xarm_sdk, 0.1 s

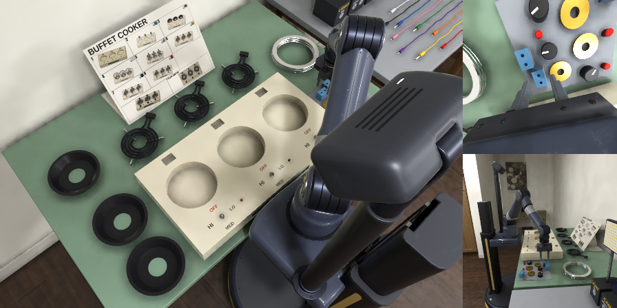R 375 -422 64, 0 0 -100, -100 4 0, 41. Base. Camera -62 429 1118, 37 -33 -87, -66 -75 0
arm.set_servo_cartesian([374.7, -422.2, 63.7, 179.8, 0.1, -92.5])
arm.set_gripper_position(318)
base.move(0.0, 0.0, 0.0)

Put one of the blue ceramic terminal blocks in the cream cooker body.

arm.set_servo_cartesian([374.4, -422.0, 56.1, 179.8, 0.1, -92.5])
base.move(0.1, 0.1, 0.0)
